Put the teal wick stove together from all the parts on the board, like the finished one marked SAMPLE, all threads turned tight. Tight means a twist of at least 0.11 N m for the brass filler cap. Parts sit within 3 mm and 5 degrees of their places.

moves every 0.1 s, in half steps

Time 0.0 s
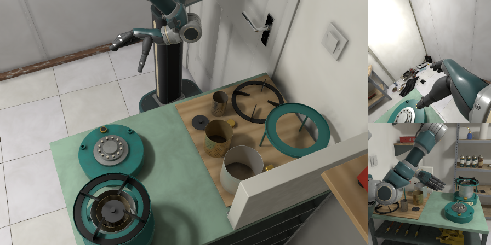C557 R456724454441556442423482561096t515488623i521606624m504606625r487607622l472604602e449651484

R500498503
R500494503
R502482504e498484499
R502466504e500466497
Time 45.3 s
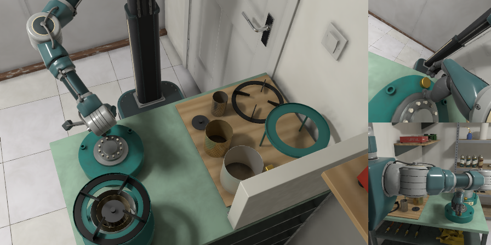C557 R432782425501600500473500596041t514519624i524575625m507575625r490540566l478539559e397706461

R499498502500446503500
R500500503500474503500
hold
R500500503499500502500
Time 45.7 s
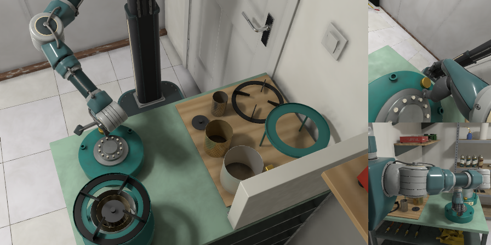C557 R432782425500600501450499587041t514519624i524575625m507575625r490540566l478539559e398706460

hold
Rt501501500i499499500m500498500
R502500504t501503500m500499500
R502504504497500500500t501510499i499496500m499496499r500500498l501500499
R502506504t500500501i500501500m499500500r500501500l501500500
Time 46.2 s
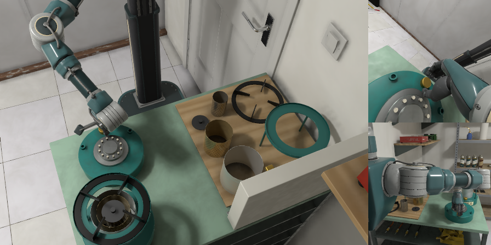C557 R432783425500600500450500587035t515523624i523573625m506573625r490540566l479539559e398706460

R500506503t500506500i500497500m500496500r500500499l500500499
Rt501512497i500493499m500493499r500500497l500500498
Rt502522494i499488498m500488497r500500497
Rt502521494i499490498r500500497l501501497
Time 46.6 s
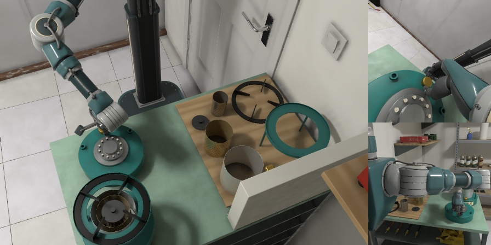C557 R432784425499600499450501587026t516528624i523569625m506569624r490540563l479539557e399706460

R502498504500502500500t501521494i499490498m500489497r500500497
R500498503500520500500t500515496i499493499m500492498l501501498
R500498503500542500500t500514496m500493498r500500497l500500498
R500498503498572499500l500500498e486504507
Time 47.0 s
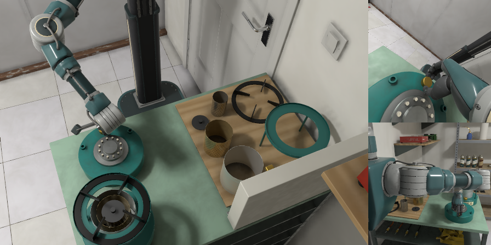C557 R432784425499600499462500593026t515527624i524568625m506568625r490540560l479540554e398707461

R500500503498596499500t502514496r500501497l500500498
R500500503498608499500l500501498
R500500503498610499500
R500498503498610499500t502517495i499493498m500492497r500501499l500501499e437496536
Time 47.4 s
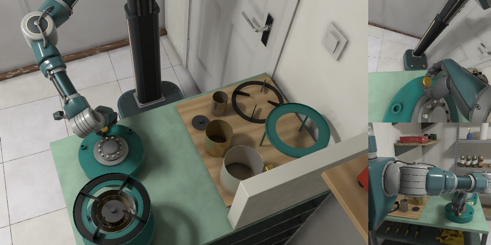C557 R432784424499600499532501595026t515527624i524568625m506568625r490541557l478541552e390708465

R500500503498612499500t502519494i499491498m500491497l500501499
R500500503498612499500t502521493i499490497m500490496r499501499
R500498503498612499500r499501499
R502500504498612499500e430476564
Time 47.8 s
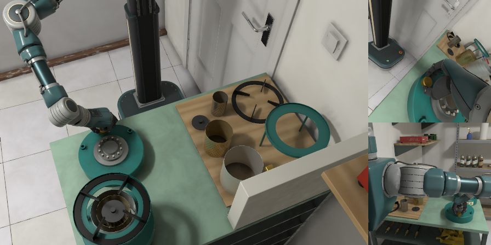C557 R431784424499600499590501544025t515528624i524567625m507568624r490542556l478542551e375706476

R502500504498610499500r500501499
R502498504498600499500
R500500503499588502500t503519494i498492498m499492497
R500500503499580502500t503515496i498494499m499493498
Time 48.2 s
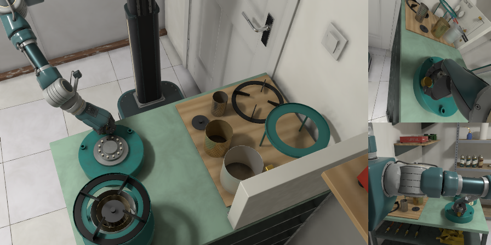C557 R431784425499600500597501476025t515528624i524567625m506568624r490543556l478542551e364701487

R502498501498568499500
R502498501498560499500t502518495i499492498m500492498
R502500501500554500500t501520494i499490497m500491497
R500500503499554502500t500514496i499493498m500494498
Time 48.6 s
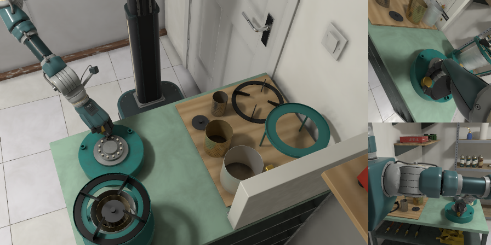C557 R431784425500600500577500437025t516527624i524568625m506567625r490543556l478542551e361699491

R500500503499556502500
R502500501498558499500
R502500501498558499500
R502498501499560502500
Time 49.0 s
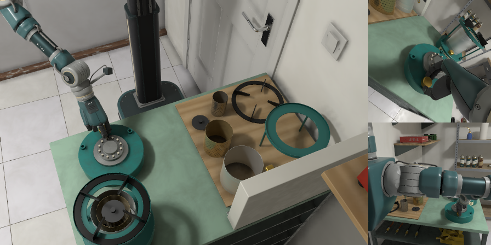C557 R431784425500600500548500412025t516527624i524568625m506567624r490543556l478542551e361699492

R502498501499576502500
R502498501498592499500
R502498501498604499500t502517495i499493498m500493498e538528454
R502498501499608502500t502519494i499492498m500492497
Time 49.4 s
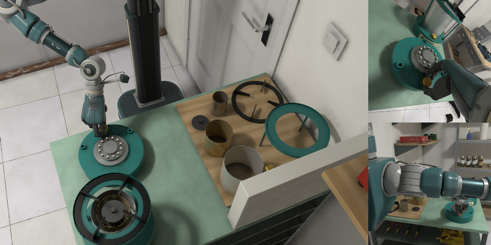C557 R431784425501600500490500401025t515527624i524568625m506567625r490543556l478542551e365704486

R502498501499612502500t502522493i498490498m500491497
R502498501499612502500e568538439
R499498502500596500500t506522493
R499498504502574501500t508522493m500490496
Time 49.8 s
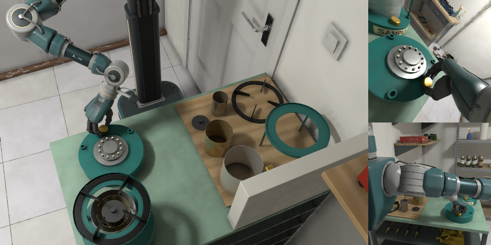C557 R432784425501600498426499433024t510528623i524566625m506568625r490543556l478542551e378711474

R499498504502544501500t510522493i498492497
hold
Rt511522493
hold
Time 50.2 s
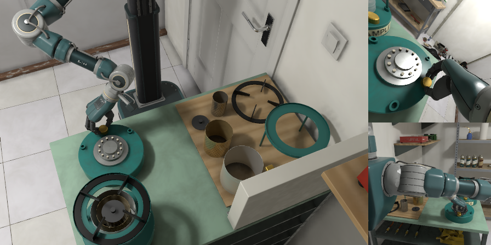C557 R431784425500600499415499448024t511528623i524567625m507567624r490543556l478542551e381713472

hold
Rt507513497i499494499m499495499
Rt501502500i500499500m500499500
Rt500499500i500501500m500501500
Rt500499500i500501500m501502500
Rt501499500i500502500m500503500
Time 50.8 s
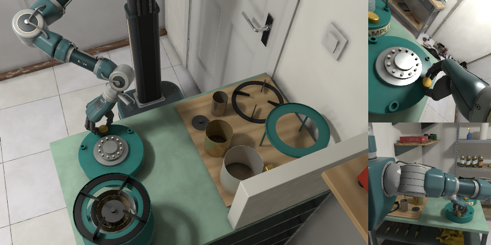C557 R431784425500600499414499448028t510525624i524569625m506568624r490543556l478542551e382713472

Rt501498500i500503500m500503500
Rt502494500i500505500m500505500r500498502l500499502
Rt503493500r500499504l500499503
Rt503496500r500497505l501498506
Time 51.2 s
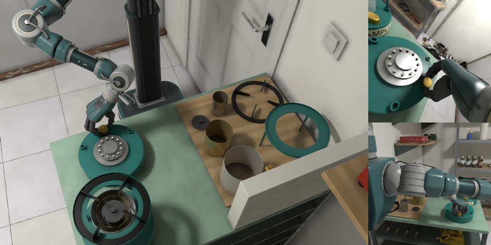C557 R432784425500600499414499448038t512520624i524573625m507573625r490541558l478541553e382713472

Ri500501500r500499506l500499504
Rm500501500l500500503
Ri500501500r500501503l500500502
Rr500500502
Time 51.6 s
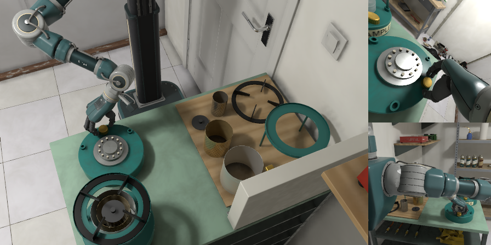C557 R432784425500600499414499448041t514519624i524574625m507575625r490541564l478540558e382713472

Rr500500502l501500501
Rr500500502l501500501
R500498503
R500482503l500499501
R502462504t501498500i500502500m500503500
R519448508498494496500t501492500i500508500m500508500
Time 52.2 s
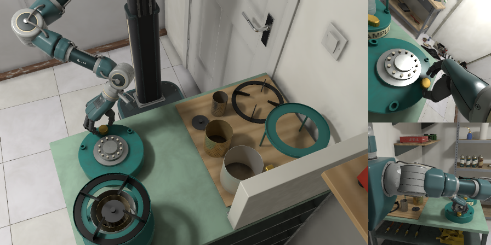C557 R432780425500600499414499448042t514518624i524575625m507575625r490540566l478539559e381712472

R540450517495486491500t501487500i500513500m500513500
R571462527491478485500t500485500i500515500m500514500
R596478535488474483500e520502485
R613490539490470481500e533510478
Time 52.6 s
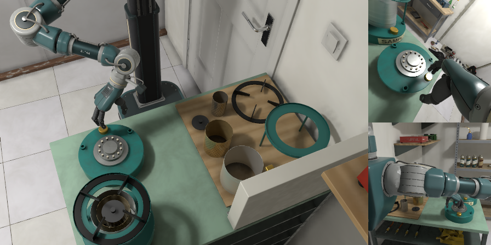C557 R444773430509599494422504437073t515503624i524591625m507591625r490540566l478539559e382711471

R616494538490470481500e536516478
R615494540490470481500e538520479
R614494541488470480500e542522480
R614492541489470478500e546524481
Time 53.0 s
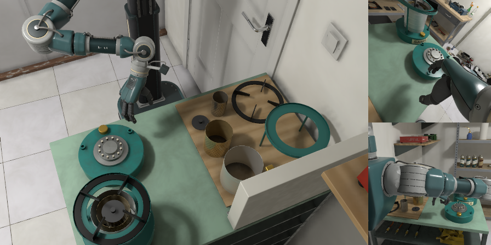C557 R468771437524597490438507422076t515501624i524592625m507592625r490540566l478539559e391715466

R614492541489470478500e548524482
R613492539488470480500e552524483
R615494540488470480500e557524484
R615494540490470481500e558524486
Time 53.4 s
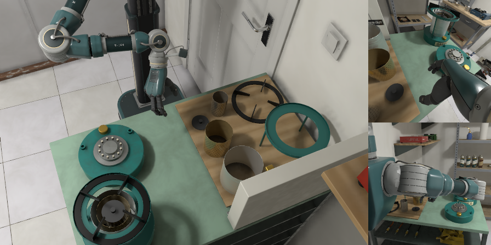C557 R492770445539591490457508410076t515501624i524592625m507592625r490540566l478539559e403720463

R613494539490468481500e559524489
R613492539488468480500e559522491
R613494539489470478500e559522494
R612494537489472478500e561520495
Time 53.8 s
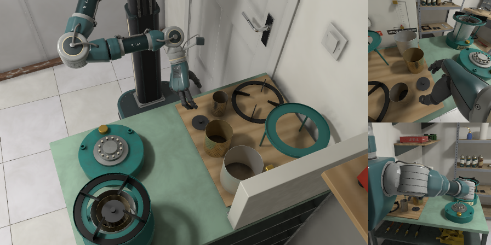C557 R516769452553585493479506402076t515501624i524592625m507592625r490540566l478539559e416725460

R606496535490472481500e558520499
R578506528490476484500e536520504
R546522517493482486500
R518522507496490492500
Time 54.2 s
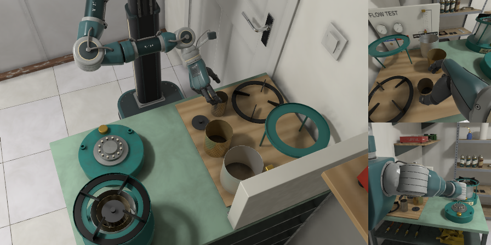C557 R533770458563578498496501400076t515501624i524592625m507592625r490540566l478539559e424729461

hold
R500502503498498499500
hold
R500500503
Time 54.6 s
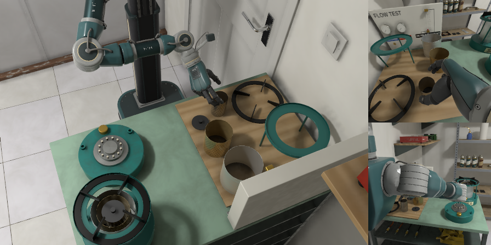C557 R533771458564577499499500400076t515501624i524592625m507592625r490540566l478539559e424730462

R501504498
R505516497
R508528496
R507530498
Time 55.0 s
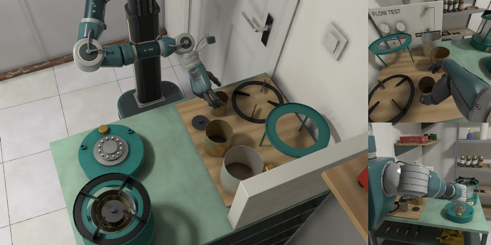C557 R534774457564577499498500400076t515501624i524592625m507592625r490540566l478539559e424731462

R504530501
R502526501e503506503
R500520503
hold
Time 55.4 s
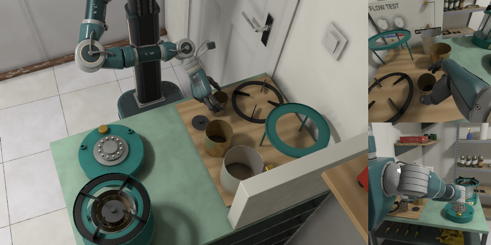C557 R534780457564577499498500400076t515501624i524592625m507592625r490540566l478539559e425733463

hold
Rt500504500i500497500m500498500
Rt500507500i500494500m500495500
Rt500507500i500494500
